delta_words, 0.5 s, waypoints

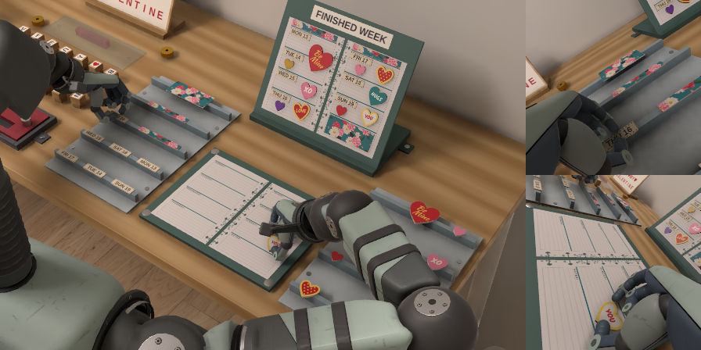R 15 1010 870, -37 93 -4, -9 0 100, 17, tips 14 18 91, 14 58 92, 5 37 58, -8 35 51. L -269 998 1168, 30 93 -22, -59 0 -81, 3, tips 14 -27 91, 15 -49 92, 5 -36 63, -8 -33 56. Base. Camera 1011, 0 70 71, 100 0 0

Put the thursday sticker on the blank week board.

R right 0 open 3t500498500i499503500m500500504r500499505 L right 0 close 3t501499499i501504499m500500497r500500497 B500500500
